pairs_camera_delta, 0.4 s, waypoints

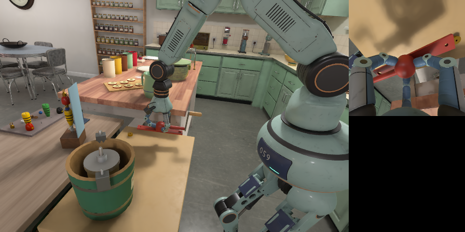R -62 51 795, -6 89 45, -49 -42 76, 34, tips 0 -28 132, 20 11 131, -21 11 132. Base. Camera 1189, 7 -89 -45

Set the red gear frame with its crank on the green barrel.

position x=-31 y=-41 z=-102 rotation rx=+2.3 ry=-26.8 rz=-15.4 grip=-15 thumb thumb_x=+0 thumb_y=+18 thumb_z=-11 index index_x=-23 index_y=-12 index_z=-17 middle middle_x=+24 middle_y=-13 middle_z=-19 | base forward=+0 left=+0 turn_left=+0.0
